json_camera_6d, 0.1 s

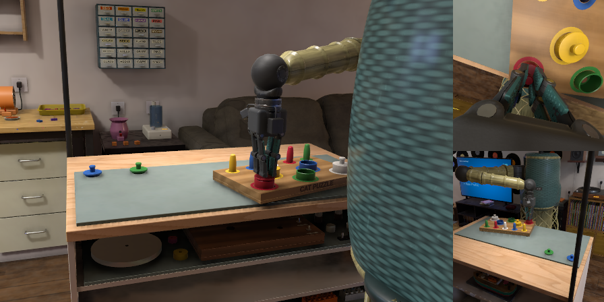R 95 41 1076, -2 97 24, 91 -8 41, 13. Camera 380, 2 -97 -24
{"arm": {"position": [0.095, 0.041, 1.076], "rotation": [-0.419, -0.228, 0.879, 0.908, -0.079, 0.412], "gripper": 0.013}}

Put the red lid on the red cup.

{"arm": {"position": [0.095, 0.047, 1.078], "rotation": [-0.419, -0.227, 0.879, 0.908, -0.079, 0.412], "gripper": 0.000}}
